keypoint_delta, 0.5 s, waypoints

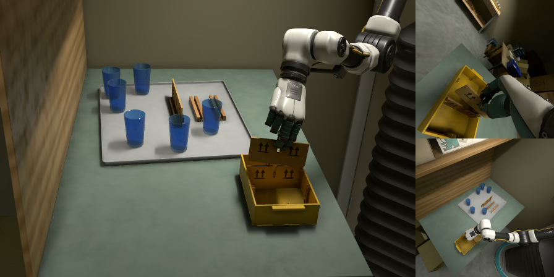R 190 622 1083, -26 97 -2, -2 -2 -100, 0, tips 15 40 124, 24 54 125, 6 53 125, -10 42 56, -22 42 51. Base. Camera 756, 2 50 87, 100 -4 0

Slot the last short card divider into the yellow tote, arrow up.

R501504446497500489504500489t500511496i499496499m499493497r500500500l501500500 B500500500
